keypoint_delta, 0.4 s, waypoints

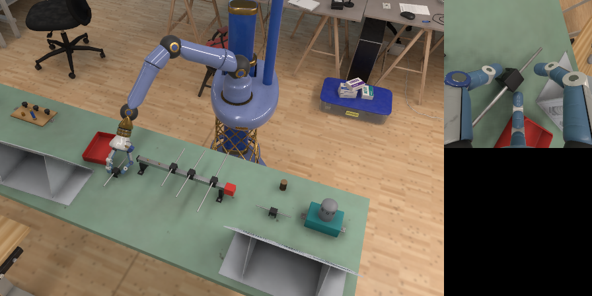R -446 1211 967, -27 72 -64, -94 -33 2, 54, tips 0 -34 146, 30 18 147, -31 18 147. Base. Camera 1249, 1 74 67, 100 -1 0

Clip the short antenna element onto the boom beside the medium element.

R500500500485494501515504501t500515500i499499500m509494503 B500500500
